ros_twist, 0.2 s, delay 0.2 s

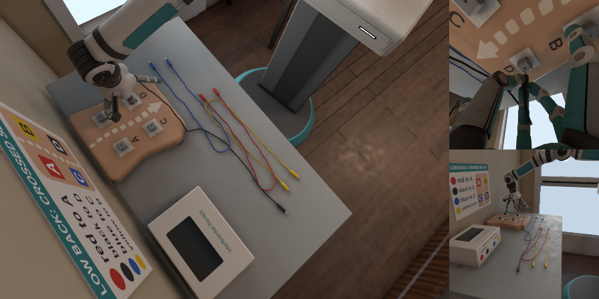R 682 -318 113, -20 -18 -96, -13 -97 21, 8, tips 0 -12 146, 89 -29 145, 7 11 146, -7 9 146, -100 -32 140. Base. Camera 828 105 804, -29 -10 -95, -64 76 11

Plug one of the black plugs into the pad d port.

twist: {linear: {x: -0.002, y: 0.002, z: 0.000}, angular: {x: 0.00, y: 0.00, z: 0.00}}
gripper: {position: 0.000}
thumb: {thumb_x: 0.000, thumb_y: 0.000, thumb_z: 0.000}
index: {index_x: 0.000, index_y: 0.000, index_z: 0.000}
middle: {middle_x: 0.000, middle_y: 0.000, middle_z: 0.000}
ring: {ring_x: 0.000, ring_y: 0.000, ring_z: 0.000}
little: {little_x: 0.000, little_y: 0.000, little_z: 0.000}
cmd_vel: {linear: {x: 0.000, y: 0.000}, angular: {z: 0.00}}
